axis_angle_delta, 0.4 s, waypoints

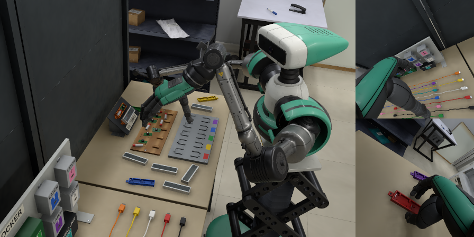R 488 -483 862, -2 -3 -100, -43 -90 4, 38, tips 15 20 124, 24 73 126, 7 74 125, -9 40 66, -21 39 59. L 480 365 1332, 0 0 -100, -100 0 0, 96, tips 15 12 123, 21 -106 124, 4 -106 125, -13 -107 122, -28 -104 102. Base. Camera 519 1239 1946, -6 -82 -57, -100 4 6

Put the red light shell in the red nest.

right position: 0.0 -0.1 -0.8; rotation: -0.49 -0.87 -0.08 0.5; gripper: 0.7; thumb: 0.0 1.1 0.0; index: 0.0 -0.9 -0.1; middle: 0.0 -1.1 0.0; ring: 0.0 0.0 0.0; little: 0.0 -0.1 0.0
left position: 0.0 0.0 0.0
base: 0.0 0.0 0.0
